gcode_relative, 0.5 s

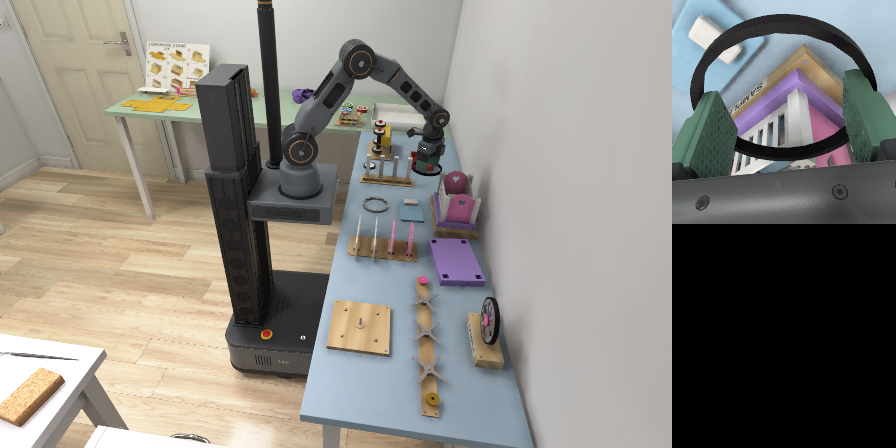R 508 126 145, 1 0 -100, 61 79 1, 74. Base. Camera 264 -1136 785, -5 80 -59, 100 8 2

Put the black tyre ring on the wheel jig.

G91 G1 X-52.6 Y-107.8 Z10.9 A-0.1 B0.3 C0.5 S77.0
